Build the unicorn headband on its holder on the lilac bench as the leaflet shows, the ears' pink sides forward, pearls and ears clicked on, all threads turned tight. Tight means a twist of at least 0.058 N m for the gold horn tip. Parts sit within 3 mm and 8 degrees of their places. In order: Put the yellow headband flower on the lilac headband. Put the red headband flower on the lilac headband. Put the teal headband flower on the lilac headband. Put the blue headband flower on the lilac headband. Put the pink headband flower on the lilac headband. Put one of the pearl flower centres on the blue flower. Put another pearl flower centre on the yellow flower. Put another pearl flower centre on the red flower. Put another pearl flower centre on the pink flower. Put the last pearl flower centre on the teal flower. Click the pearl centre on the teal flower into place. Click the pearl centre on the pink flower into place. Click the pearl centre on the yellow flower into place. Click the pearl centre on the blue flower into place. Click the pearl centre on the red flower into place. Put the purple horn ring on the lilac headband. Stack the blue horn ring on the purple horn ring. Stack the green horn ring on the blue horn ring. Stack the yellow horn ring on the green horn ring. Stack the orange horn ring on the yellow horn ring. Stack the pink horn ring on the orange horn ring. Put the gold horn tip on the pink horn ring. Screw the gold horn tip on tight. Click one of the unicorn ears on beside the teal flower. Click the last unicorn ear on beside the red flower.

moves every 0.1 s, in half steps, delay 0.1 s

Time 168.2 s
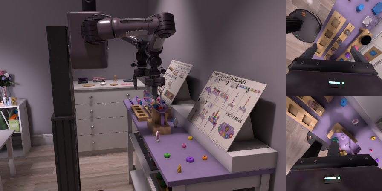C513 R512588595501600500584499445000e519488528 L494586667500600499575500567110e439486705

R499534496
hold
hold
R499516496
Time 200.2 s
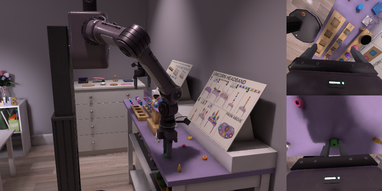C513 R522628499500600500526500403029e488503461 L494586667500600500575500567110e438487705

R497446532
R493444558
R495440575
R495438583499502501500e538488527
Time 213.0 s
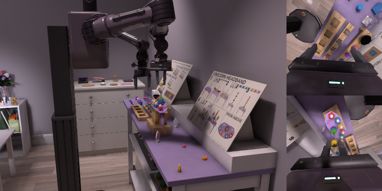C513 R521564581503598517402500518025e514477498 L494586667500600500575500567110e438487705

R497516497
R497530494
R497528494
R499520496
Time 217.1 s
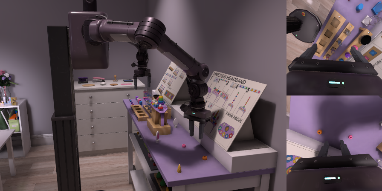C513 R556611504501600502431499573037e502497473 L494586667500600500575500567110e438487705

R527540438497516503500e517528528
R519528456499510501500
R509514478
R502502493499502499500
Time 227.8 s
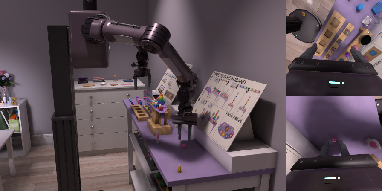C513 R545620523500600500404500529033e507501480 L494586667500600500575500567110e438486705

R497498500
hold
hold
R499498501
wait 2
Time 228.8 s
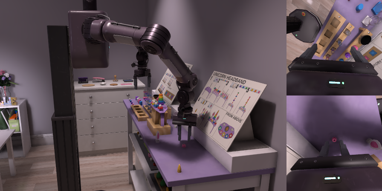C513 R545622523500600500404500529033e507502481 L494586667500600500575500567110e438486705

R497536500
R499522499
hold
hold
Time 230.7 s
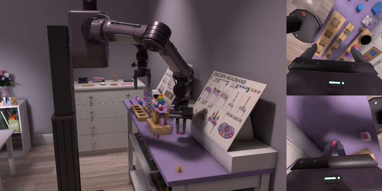C513 R541613532500600500404500528018e508499482 L494586667500600500575500567110e438486705

R470428565
R470426565500496500500
R470428565501494501500e518468532
R470428565
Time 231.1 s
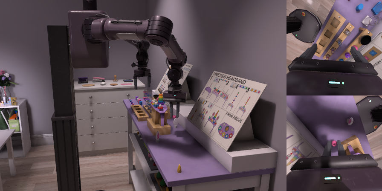C513 R535597547500600500403500525018e511494486 L494586667500600500575500567110e438486705

R470428565500496500500
R470428565500496500500e517452555
R470428565500496500500e514432563
R470426565500496500500e507430561
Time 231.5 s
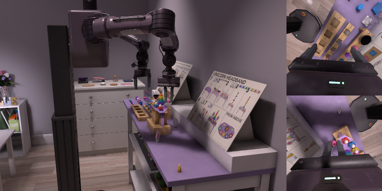C513 R528581562500600500402500522018e514485495 L494587667500600500575500567110e439486705

R470428562500496500500e500428562
R473436557e498444554
R477448548501498501500e495458545
R484478530501498501500e497474535
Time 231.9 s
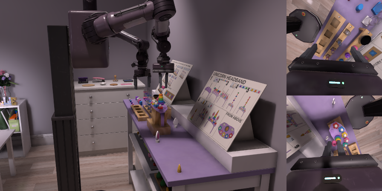C513 R523565577501600499402501519018e515470508 L494586668500600500575500567110e438486705

R492504515e499488525
R497508506
hold
hold
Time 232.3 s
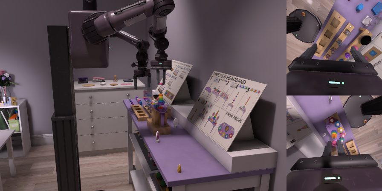C513 R520564582500600500402500518018e514466513 L494587667500600500575500567110e438487705

R497500497
hold
hold
R499500496
hold
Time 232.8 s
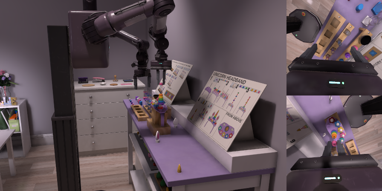C513 R520564582500600500402500518018e514466513 L494586668500600500575500567110e438487705

R499500496
hold
hold
R499516496
R497532494
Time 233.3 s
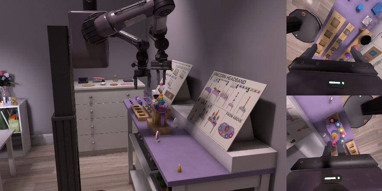C513 R521564581500600500402500518018e514466513 L494586667500600500575500567110e438487705

R497528494
R497518497
R497514497
R497516497
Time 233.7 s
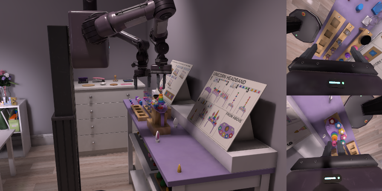C513 R521570581500600500402500518018e516469514 L494586667500600500575500567110e438487705

R499522499
R499526499
R499518499
R497508497500498500510
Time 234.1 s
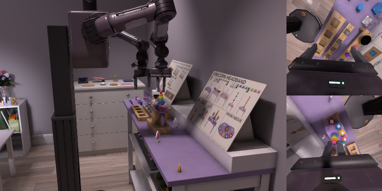C513 R521575581500600500402500518018e517472515 L494586667500600500575500567110e438487705

R497502497500498500508
hold
hold
hold
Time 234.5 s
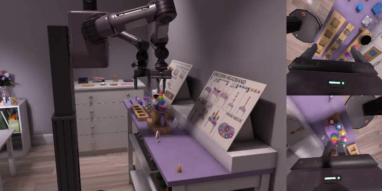C513 R520576581500600500402500518025e517473515 L494586667500600500575500567110e438487705

hold
hold
hold
R499476496
R499454493500500500503e492474491
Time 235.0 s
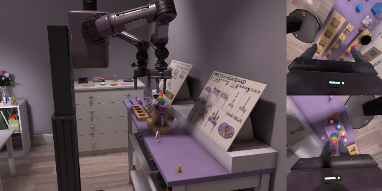C513 R520576581500600500402500518026e517473515 L494586667500600500575500567110e438487705

R500458479500496500500e488468478
R500474459500488500500e489480464
R504502434500480500500e490498444
R508528414500474500500e489512434
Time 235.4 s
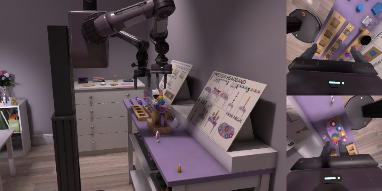C513 R521568577500600500401500513026e514467509 L494586668500600500575500567110e438486705

R510540404500470500500e485516430
R509542403500470500500e480514431
R506540405500470500500e477528424
R506540405501470499500e470550414
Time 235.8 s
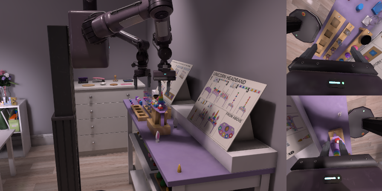C513 R523576557500600500400500492029e511470493 L494586667500600500575500567110e438486705

R507542404500470500500e463566409
R509542403500470500500e457560420
R509544403499470499500e451550428
R507542404499470499500e450542443
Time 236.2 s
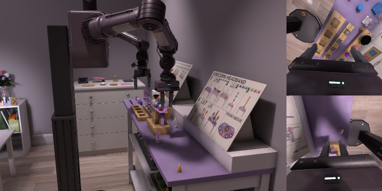C513 R525585536499600501405500469029e502482474 L494586667500600500575500567110e438486705

R507542404500468500500e448538450
R509540406500468500500e451530455
R509540406499470499500e454524461
R509542406499470499500e455518471
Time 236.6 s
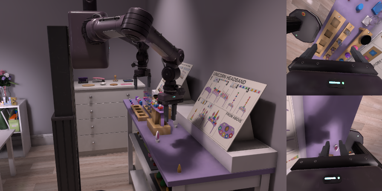C513 R527595515499600500415499448029e489490461 L494586667500600500575500567110e438486705

R507542407500470500500e463516477
R508540408500470500500e468514483
R507540407500468500500
R509540406500468497500
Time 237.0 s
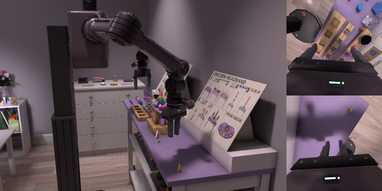C513 R529605494499600500429499430029e480494456 L494586667500600500575500567110e438487705

R508540408500470497500
R507538413500472500500
R505528431500478500500
R504520453499484499500
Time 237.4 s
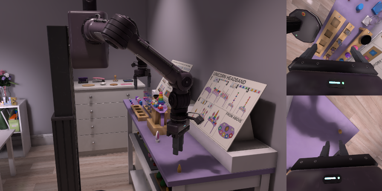C513 R531614473499600500447500415029e477496454 L494586667500600500575500567110e438487705

R501508477
R500500494
hold
R497498503500498500500
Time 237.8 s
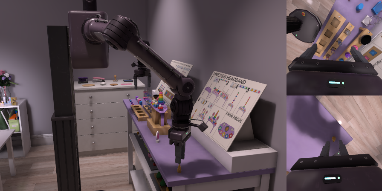C513 R531617466500600500453500412029e477497454 L494586667500600500575500567110e438487705

hold
hold
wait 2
R497496503
R498496504
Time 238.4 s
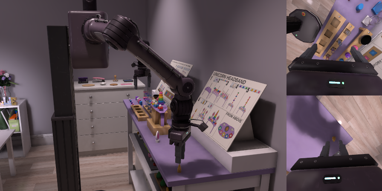C513 R531617466500600500454500411029e477497454 L494586667500600500575500567110e438487705

hold
hold
hold
R496520501
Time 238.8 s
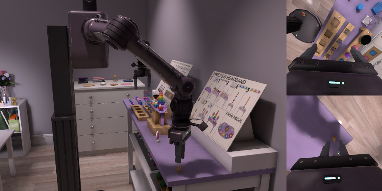C513 R531617467500600500454500411029e477497454 L494586667500600500575500567110e438487705

R497542503
R497550500
R499546501
R499526501
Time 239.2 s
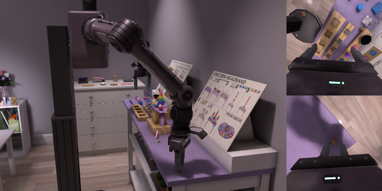C513 R531626467500600500454500411029e481499457 L494586667500600500575500567110e438487705

R497506500
hold
R496498501500500500471
hold
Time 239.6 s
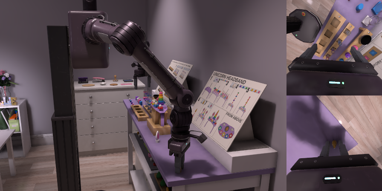C513 R531628467500600500454500411029e483501458 L494586667500600500575500567110e438487705

hold
hold
hold
hold
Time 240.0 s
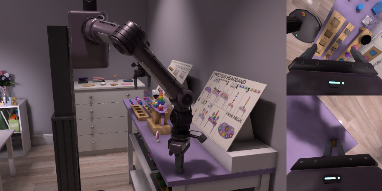C513 R531628467500600500454500411015e483501458 L494586667500600500575500567110e438487705

hold
hold
R499478501
R498460507499496499500
R495458527500480500500
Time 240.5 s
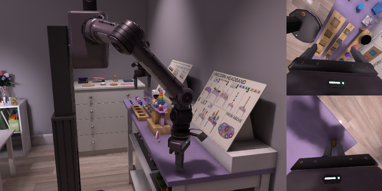C513 R531625467500600500454500411015e482500457 L494586667500600500575500567110e438487705

R492464548500464500500
R491462565500452500500
R492460575500444500500
R491458579500440500500
